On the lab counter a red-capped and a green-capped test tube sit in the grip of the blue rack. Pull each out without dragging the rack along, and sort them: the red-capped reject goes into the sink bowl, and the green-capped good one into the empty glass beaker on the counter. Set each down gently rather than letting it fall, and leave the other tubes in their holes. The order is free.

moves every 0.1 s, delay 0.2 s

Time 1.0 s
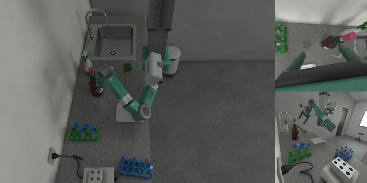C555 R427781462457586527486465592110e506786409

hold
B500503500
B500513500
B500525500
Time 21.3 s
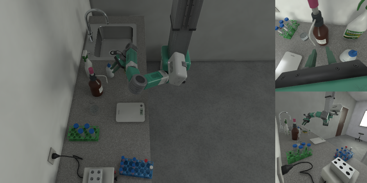C555 R450801507435568467454500589031e501755441

R515501443499487500503
R516501444500487500500e540502471
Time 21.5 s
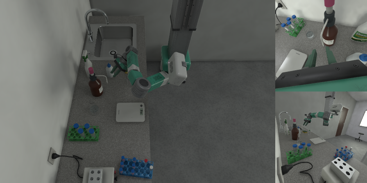C555 R453801496438568461446499584031e507755434

R516501444500487500500
R517501445499488500500
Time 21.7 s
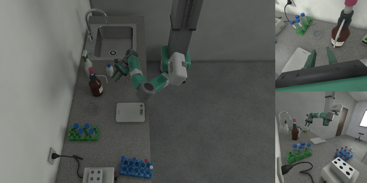C555 R456801484442568455439500579034e515756428

R518502445499489500504
R519503445499489500500
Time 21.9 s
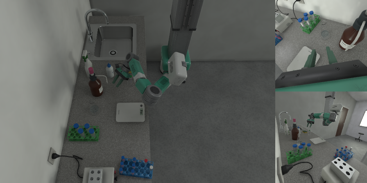C555 R460801469447568449430499571034e528758419

R519504445500489500500
R520504446500490500500
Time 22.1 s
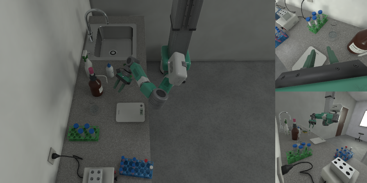C555 R464802458452568445425500566038e538760414

R521504446499490500503
R522505447499491500500
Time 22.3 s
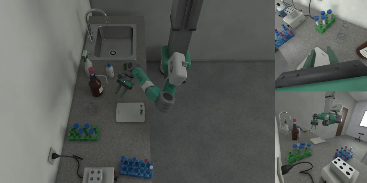C555 R468803446456568441420499560038e549762411

R522505448500491500500e549508496
R523506448500492500500
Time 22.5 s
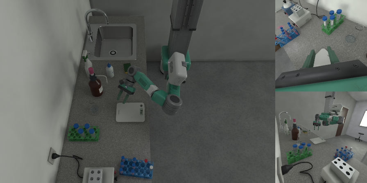C555 R471803437459568439417500555041e554763410

R524506448499492500504
R525507448499492500500
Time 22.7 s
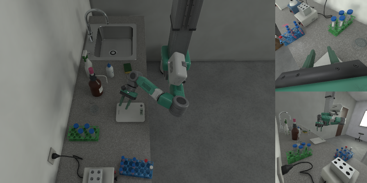C555 R477805424464568436413500548041e570766409

R525507449499493500500
R526508450500493500500
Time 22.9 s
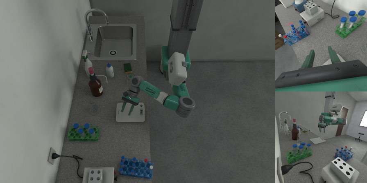C555 R481806415467568434411500545045e574768409

R527508450500494500500
R527509450499494500500
